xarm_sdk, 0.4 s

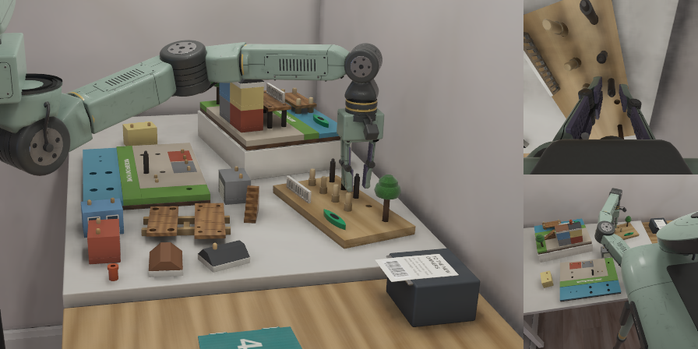R 868 42 60, 1 0 -100, 100 -4 1, 28. Base. Camera 337 -1395 645, 21 91 -36, 98 -22 2
arm.set_servo_cartesian([867.8, 41.9, 60.1, 179.7, 0.0, 87.8])
arm.set_gripper_position(197)
base.move(0.0, 0.0, 0.0)

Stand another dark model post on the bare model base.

arm.set_servo_cartesian([867.6, 41.6, 59.5, 179.6, 0.0, 87.8])
arm.set_gripper_position(56)
base.move(-0.2, 0.0, 0.0)
